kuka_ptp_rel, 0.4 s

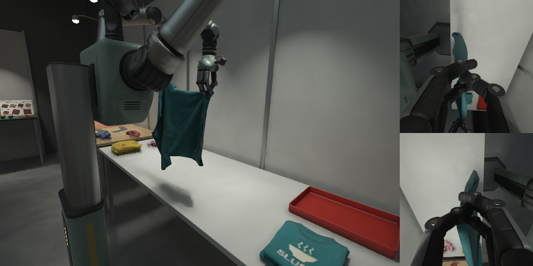R joints 156 40 -118 130 -73 49 -5, 370 -184 528, -1 0 -100, -100 0 1, 0, tips 0 0 140, 23 -3 142, 0 15 149, -23 -4 142. L joints 166 30 -121 117 -74 62 -12, 371 151 617, -1 0 -100, 100 0 -1, 0, tips 0 -1 142, 23 8 141, 0 -16 149, -23 7 141. Torso joints 879. Base. Camera -221 -789 533, 65 72 -22, 74 -67 1

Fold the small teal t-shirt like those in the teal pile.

R: PTP_REL {A1 -0.38, A2 -0.30, A3 -0.38, A4 -0.63, A5 -0.01, A6 -0.25, A7 -0.55}
R: SET_index({index_x 0.0, index_y -1.0, index_z 0.5})
L: PTP_REL {A1 -0.40, A2 -0.35, A3 -0.41, A4 -0.57, A5 0.06, A6 -0.19, A7 -0.46}
SET_base({forward -0.3, left 0.1, turn_left 0.00})
